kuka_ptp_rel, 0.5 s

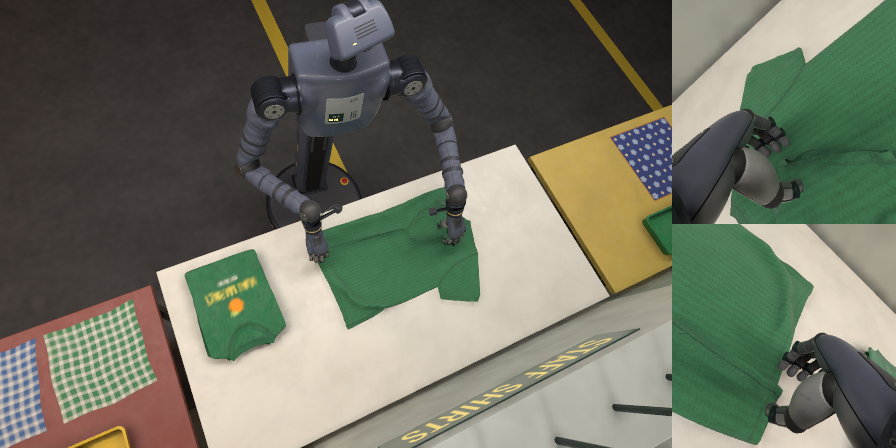R joints 4 20 -28 114 8 -81 28, 434 -138 63, -15 0 -99, 98 11 -14, 44, tips 15 17 124, 21 76 125, 4 76 125, -12 76 122, -27 79 109. L joints 6 38 -11 98 28 -68 25, 497 360 56, -14 -4 -99, -98 -16 14, 44, tips 15 -17 124, 21 -76 125, 4 -76 126, -12 -77 121, -28 -79 109. Torso joints 811. Base. Camera 865 -364 1584, -31 19 -93, 27 96 11

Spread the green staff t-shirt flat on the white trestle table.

R: PTP_REL {A1 7.06, A2 -2.80, A3 -0.10, A4 -3.69, A5 -0.21, A6 -1.25, A7 -1.22}
L: PTP_REL {A1 4.22, A2 0.54, A3 -0.20, A4 0.05, A5 0.56, A6 -1.37, A7 -1.45}
